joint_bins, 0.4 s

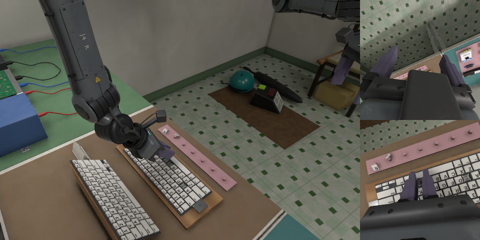R joints 40 63 -129 78 15 28 -152, 191 -363 39, 9 65 -75, 99 -14 0, 15. L joints 14 -8 -30 91 19 -104 63, 462 9 248, 1 -10 -100, 77 -63 7, 94. Torso joints 673. Base. Camera 595 -657 569, -59 50 -63, 63 77 2

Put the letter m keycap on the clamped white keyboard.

134 116 120 113 118 141 112 31 128 128 128 128 128 128 128 255 128 128 128 128
